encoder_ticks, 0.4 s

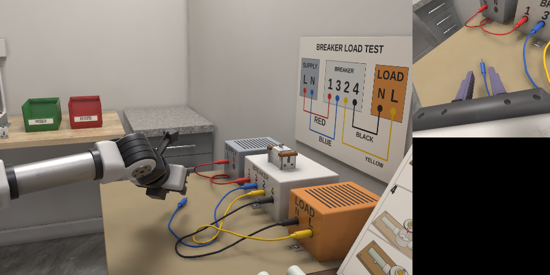R joints 107 71 -92 101 -69 53 -52, 675 -311 61, 67 44 -60, 54 -84 -1, 30. Torso joints 634. Camera 213 -1001 401, 61 75 -25, 78 -63 -1
3270,2856,1002,3195,1260,2656,1452,30,634

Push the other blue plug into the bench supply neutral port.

3257,2852,997,3190,1252,2646,1456,30,634
